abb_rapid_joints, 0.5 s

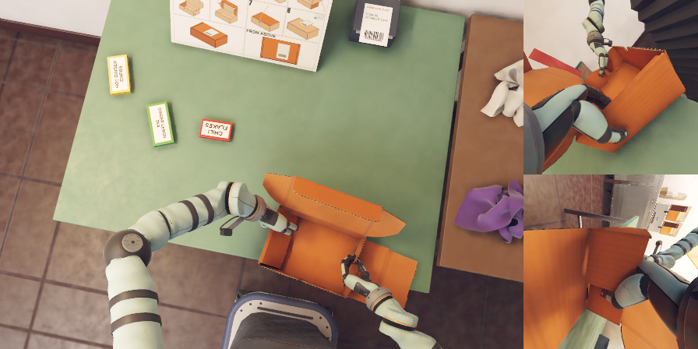R joints 7 44 -48 112 17 -24 -37, 380 -123 821, 79 1 -61, -1 100 -1, 0, tips 15 37 101, 14 46 104, 4 46 103. L joints 64 42 -94 76 -50 43 75, 426 86 822, -2 -17 -99, 16 97 -17, 41, tips 13 -14 104, 18 -66 105, 3 -68 105. Torso joints 327. Base. Camera 313 107 2160, 18 4 -98, 19 -98 0
T_ROB_R: MoveAbsJ [6.8,43.6,-48.5,111.6,17.1,-24.3,-36.7], vmax, fine, tool0;
T_ROB_R: g_MoveTo 0.0;
T_ROB_R: Set_thumb [15.3,37.3,101.5];
T_ROB_R: Set_index [14.1,46.4,103.7];
T_ROB_R: Set_middle [4.1,45.9,102.7];
T_ROB_L: MoveAbsJ [63.6,42.0,-93.9,76.1,-50.2,42.7,75.3], vmax, fine, tool0;
T_ROB_L: g_MoveTo 40.7;
T_ROB_L: Set_thumb [13.2,-13.8,104.1];
T_ROB_L: Set_index [17.7,-66.4,105.1];
T_ROB_L: Set_middle [3.4,-67.8,104.9];
Set_torso [326.8];
Set_base [0.0,0.0,0.0];

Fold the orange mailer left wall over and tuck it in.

T_ROB_R: MoveAbsJ [6.7,43.3,-48.4,111.0,16.6,-23.6,-37.1], vmax, fine, tool0;
T_ROB_R: Set_thumb [17.2,60.1,88.1];
T_ROB_R: Set_index [17.0,29.5,95.5];
T_ROB_R: Set_middle [4.3,40.7,100.1];
T_ROB_L: MoveAbsJ [71.3,42.9,-107.2,87.0,-59.7,17.0,95.7], vmax, fine, tool0;
T_ROB_L: g_MoveTo 23.6;
T_ROB_L: Set_thumb [13.4,-23.8,103.2];
T_ROB_L: Set_index [17.9,-57.0,104.2];
T_ROB_L: Set_middle [3.4,-60.9,104.5];
